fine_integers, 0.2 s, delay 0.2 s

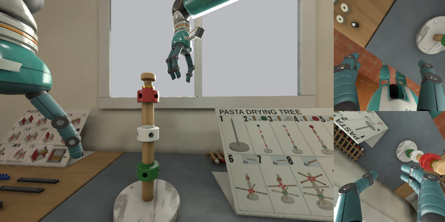R 498 -294 378, -1 0 -100, -23 97 0, 51, tips 0 -34 145, 12 34 147, -12 33 147. L 418 64 192, 0 0 -100, 0 -100 0, 126, tips 0 75 145, 12 -74 147, -12 -74 147. Base. Head -31 0. Camera 186 -46 255, 86 -51 0, -51 -86 0
49823,-29402,37834,3564,-31114,-10,5055,0,-3425,14531,1151,3354,14673,-1151,3325,14673,41824,6392,19189,31373,19,-76,12610,0,7513,14545,1152,-7407,14654,-1152,-7407,14654,0,0,0,-5334,-2

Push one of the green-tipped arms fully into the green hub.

49746,-29446,37869,3560,-31129,-20,5047,0,-3411,14533,1151,3356,14679,-1151,3350,14676,41766,6365,19230,31384,17,-72,12610,0,7513,14545,1152,-7407,14654,-1151,-7407,14654,113,-5619,918,-5333,0
